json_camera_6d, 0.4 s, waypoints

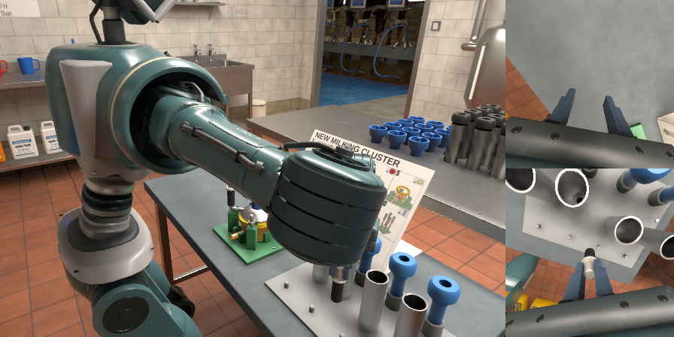R 168 196 660, 0 92 40, 92 16 -37, 15. L -159 -37 1244, -1 92 40, 100 4 -8, 46. Base. Camera 601, 1 -92 -40
{"right": {"position": [0.168, 0.196, 0.660], "rotation": [0.399, -0.364, 0.842, 0.917, 0.162, -0.365], "gripper": 0.015}, "left": {"position": [-0.159, -0.037, 1.244], "rotation": [0.087, -0.396, 0.914, 0.996, 0.041, -0.078], "gripper": 0.046}, "base": [0.000, 0.000, 0.000]}

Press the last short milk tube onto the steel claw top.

{"right": {"position": [0.091, 0.120, 0.758], "rotation": [0.352, -0.374, 0.858, 0.936, 0.146, -0.320], "gripper": 0.000}, "left": {"position": [-0.159, -0.037, 1.244], "rotation": [0.087, -0.396, 0.914, 0.996, 0.040, -0.078], "gripper": 0.046}, "base": [0.000, 0.000, 0.000]}
